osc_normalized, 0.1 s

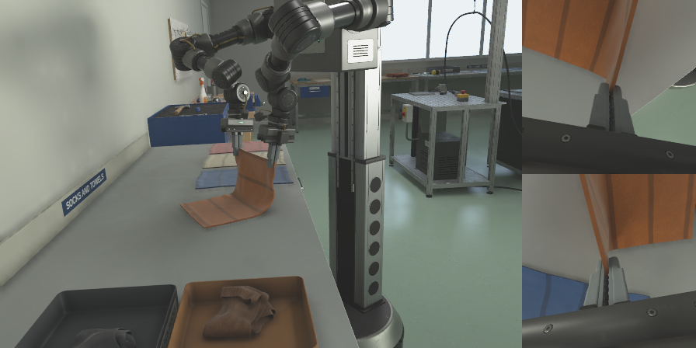R 374 -96 978, 15 14 -98, 99 0 15, 3. L 374 118 978, 15 -13 -98, -99 0 -15, 3. Base. Camera 1126 1220 1321, -52 -81 -27, -83 55 -5

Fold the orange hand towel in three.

[-0.051, -0.004, -0.044, -0.001, 0.034, -0.001, 1.00, -0.058, 0.005, -0.045, -0.001, 0.029, 0.003, 0.99, 0.000, 0.000, 0.000]
